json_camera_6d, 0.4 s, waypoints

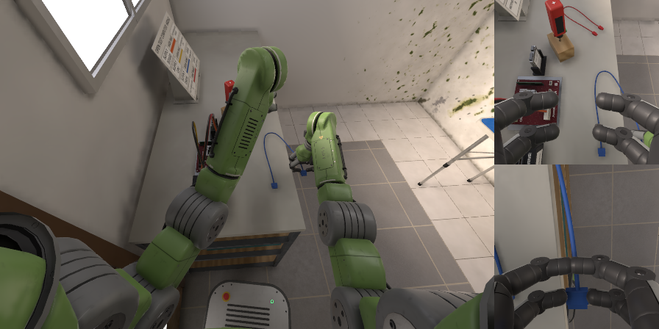R 227 13 831, -1 53 85, 100 -3 3, 0, tips 19 -9 129, 18 0 130, -18 17 130, -18 -18 130. L 15 -181 626, -5 -3 100, 100 -6 5, 34, tips 18 25 130, 18 -25 130, -18 -25 131, -18 25 131. Base. Camera 1588, 0 -58 -81
{"right": {"position": [0.227, 0.013, 0.831], "rotation": [-0.038, -0.848, 0.528, 0.999, -0.027, 0.028], "gripper": 0.000, "thumb": [0.019, -0.009, 0.129], "index": [0.018, 0.000, 0.130], "middle": [-0.018, 0.017, 0.130], "ring": [-0.018, -0.018, 0.130]}, "left": {"position": [0.015, -0.181, 0.626], "rotation": [-0.055, -0.998, -0.033, 0.997, -0.056, 0.046], "gripper": 0.034, "thumb": [0.018, 0.025, 0.130], "index": [0.018, -0.025, 0.130], "middle": [-0.018, -0.025, 0.131], "ring": [-0.018, 0.025, 0.131]}, "base": [0.000, 0.000, 0.000]}

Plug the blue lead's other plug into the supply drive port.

{"right": {"position": [0.271, -0.011, 0.835], "rotation": [-0.236, -0.847, 0.476, 0.971, -0.192, 0.141], "gripper": 0.000, "thumb": [0.019, 0.008, 0.117], "index": [0.018, -0.026, 0.106], "middle": [-0.018, -0.011, 0.110], "ring": [-0.018, 0.011, 0.109]}, "left": {"position": [0.061, -0.102, 0.679], "rotation": [-0.069, -0.968, 0.242, 0.997, -0.061, 0.041], "gripper": 0.034, "thumb": [0.018, 0.025, 0.130], "index": [0.018, -0.025, 0.130], "middle": [-0.018, -0.025, 0.131], "ring": [-0.018, 0.025, 0.131]}, "base": [0.000, 0.000, 0.000]}
